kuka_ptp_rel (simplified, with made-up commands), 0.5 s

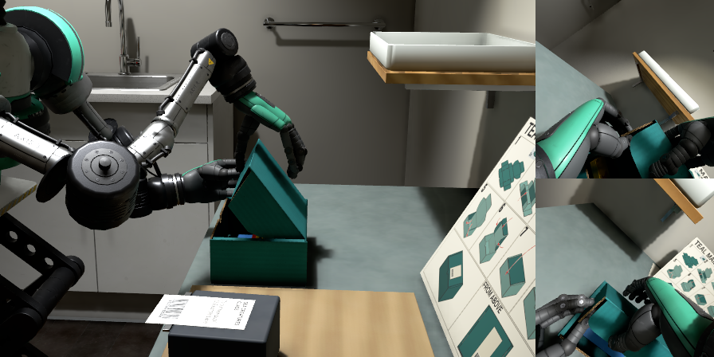R joints 70 12 -52 100 33 -105 53, 528 24 952, -9 -1 -100, 99 9 -9, 74, tips 14 2 124, 21 92 125, 4 92 125, -13 93 121, -28 93 108. L joints 36 34 -72 118 118 89 2, 505 80 929, 92 -36 15, -36 -93 -2, 1, tips 15 -39 124, 21 -54 125, 4 -55 126, -12 -55 121, -28 -52 109. Torso joints 206. Base. Camera 583 -1133 1245, -4 96 -26, 100 5 1

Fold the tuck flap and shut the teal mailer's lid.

R: PTP_REL {A1 2.79, A2 0.57, A3 -1.37, A4 0.03, A5 5.35, A6 -2.26, A7 2.25}
R: GRIP(68.4)
R: SET_thumb({thumb_x 0.4, thumb_y -1.1, thumb_z -0.3})
L: PTP_REL {A1 -0.43, A2 1.02, A3 0.06, A4 0.69, A5 -0.11, A6 -0.04, A7 0.43}
L: GRIP(12.7)
L: SET_thumb({thumb_x -0.9, thumb_y 11.8, thumb_z 1.5})
L: SET_index({index_x 0.1, index_y -9.2, index_z 0.9})
L: SET_middle({middle_x -0.1, middle_y -8.8, middle_z 0.6})
L: SET_ring({ring_x -0.2, ring_y -8.8, ring_z 0.5})
L: SET_little({little_x 0.2, little_y -10.9, little_z 0.0})
